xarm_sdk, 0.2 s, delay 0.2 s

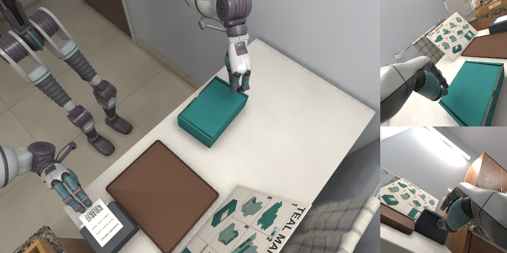R 587 -367 80, 92 -17 -35, 34 -6 94, 27, tips 21 35 153, 30 82 154, 6 82 155. L 769 203 143, 13 -11 -98, -75 64 -17, 0, tips 21 -49 153, 30 -64 154, 6 -63 154. Base. Camera 914 -289 820, -25 37 -89, 83 55 0
right.set_servo_cartesian([586.6, -366.9, 80.0, 110.2, 0.2, 79.9])
right.set_gripper_position(190)
right.move_thumb(21.4, 34.8, 153.3)
right.move_index(29.8, 82.0, 154.4)
right.move_middle(6.1, 81.7, 154.6)
left.set_servo_cartesian([769.2, 203.3, 143.3, -169.9, 0.1, -130.4])
left.set_gripper_position(0)
left.move_thumb(20.9, -49.4, 152.9)
left.move_index(29.8, -64.3, 154.4)
left.move_middle(6.1, -63.1, 153.8)
base.move(0.0, 0.0, 0.0)

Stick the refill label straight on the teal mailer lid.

right.set_servo_cartesian([613.3, -371.6, 80.5, 110.3, 0.2, 79.8])
right.set_gripper_position(109)
right.move_thumb(21.4, 41.2, 153.0)
right.move_index(29.8, 77.5, 154.2)
right.move_middle(6.1, 75.1, 154.4)
left.set_servo_cartesian([769.3, 203.3, 143.4, -169.9, 0.1, -130.4])
left.move_thumb(21.8, -51.2, 152.3)
left.move_index(30.3, -62.4, 154.3)
left.move_middle(5.9, -62.7, 153.0)
